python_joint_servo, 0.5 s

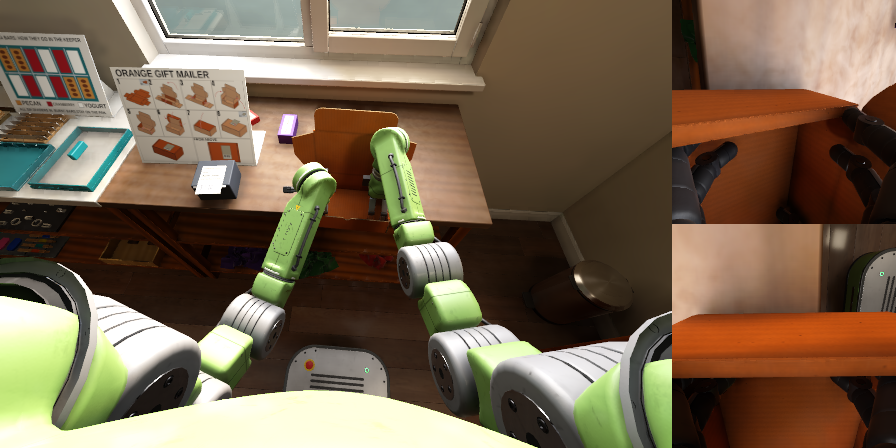R joints -12 17 44 42 46 -128 -121, 582 -85 17, 0 0 -100, -100 2 0, 83, tips 18 -50 146, 18 48 146, -18 49 146, -18 -52 147. L joints -17 -12 51 73 16 -96 -131, 594 96 55, 56 6 -82, 82 6 57, 87, tips 18 55 146, 18 -48 146, -18 -50 147, -18 50 146. Torso joints 726. Base. Head 4 59. Camera 93 5 698, 52 4 -85, 8 -100 0
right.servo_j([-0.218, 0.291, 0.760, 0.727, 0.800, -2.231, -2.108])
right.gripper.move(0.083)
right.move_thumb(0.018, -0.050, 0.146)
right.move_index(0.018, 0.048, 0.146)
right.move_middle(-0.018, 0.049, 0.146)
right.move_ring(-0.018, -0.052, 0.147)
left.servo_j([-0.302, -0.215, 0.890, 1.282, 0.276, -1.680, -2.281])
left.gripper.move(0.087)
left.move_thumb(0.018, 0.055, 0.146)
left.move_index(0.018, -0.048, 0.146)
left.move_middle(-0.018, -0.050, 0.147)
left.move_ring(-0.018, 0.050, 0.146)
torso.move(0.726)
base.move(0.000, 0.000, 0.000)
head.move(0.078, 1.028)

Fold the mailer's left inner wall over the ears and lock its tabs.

right.servo_j([-0.215, 0.293, 0.730, 0.734, 0.775, -2.196, -2.134])
right.gripper.move(0.067)
right.move_index(0.018, 0.043, 0.148)
right.move_middle(-0.018, 0.051, 0.147)
right.move_ring(-0.018, -0.051, 0.147)
left.servo_j([-0.287, -0.200, 0.855, 1.251, 0.271, -1.638, -2.321])
left.gripper.move(0.074)
left.move_thumb(0.018, 0.042, 0.147)
left.move_index(0.018, -0.050, 0.147)
left.move_middle(-0.018, -0.051, 0.147)
torso.move(0.724)
head.move(0.078, 1.026)
